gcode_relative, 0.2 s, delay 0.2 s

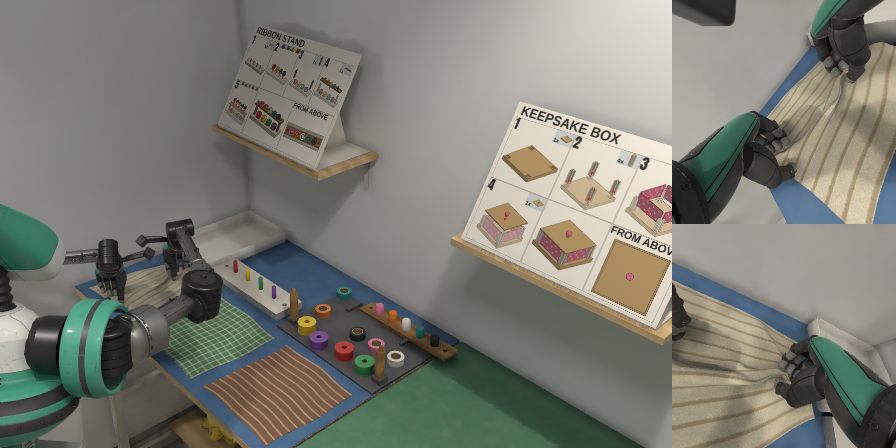R 744 -151 15, -4 0 -100, 89 45 -3, 16, tips 16 38 122, 21 69 124, 4 68 125, -12 65 122, -28 67 109. L 624 -36 16, 1 0 -100, -91 -42 0, 28, tips 15 -26 124, 21 -68 125, 4 -69 125, -12 -69 122, -28 -71 109. Base. Camera -1042 -759 1165, 88 7 -47, 8 -100 1

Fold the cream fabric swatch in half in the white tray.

T1 G91 G1 X-1.1 Y-0.8 Z0.1 A0.0 B0.0 C0.0 S0.0
T1 M100 (thumb) -0.2 -0.8 1.4
T1 M100 (middle) 0.2 -0.9 0.0
T1 M100 (ring) 0.0 -2.7 0.0
T1 M100 (little) -0.4 -1.3 0.0
T2 G91 G1 X0.0 Y0.0 Z0.0 A0.0 B0.0 C0.0 S27.7
